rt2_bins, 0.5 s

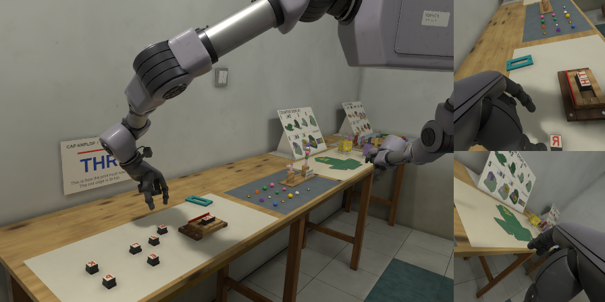R 630 -334 90, 36 -21 -91, 91 -13 39, 96, tips 15 -12 123, 26 105 124, 5 106 125, -16 106 122, -40 102 103. L 261 554 85, -26 -23 -94, -89 43 14, 29, tips 15 -16 124, 23 -77 126, 5 -44 74, -11 -40 66, -27 -38 60. Base. Camera -667 465 478, 96 -12 -24, -11 -99 5

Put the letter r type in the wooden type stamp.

0 128 128 128 128 128 128 0 128 128 128 128 128 128 128 128 128 128 128 128 128 128 128 125 134 113 107 121 97 178 128 128 128 128 128 128 128 128 128 128 128 128 128 128 128 128 128 128
